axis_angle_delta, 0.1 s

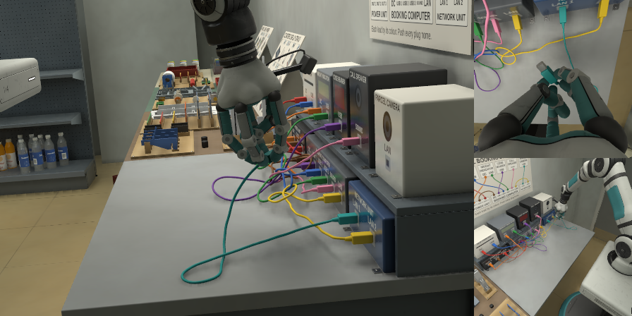R 630 -283 148, 22 7 -97, -83 -51 -23, 30, tips 0 28 100, 14 -4 148, 11 17 147, -12 16 146, -13 -4 149. Base. Camera 557 -1286 379, 3 97 -23, 100 -4 -7

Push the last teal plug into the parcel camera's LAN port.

position: 4.2 -5.1 0.5; rotation: 0.12 -0.09 -0.99 15.7; thumb: 0.0 0.0 0.0; index: -0.9 0.1 -0.4; middle: 0.0 0.0 0.0; ring: 0.0 0.0 0.0; little: 0.8 0.0 -0.4
base: 0.0 0.0 0.0
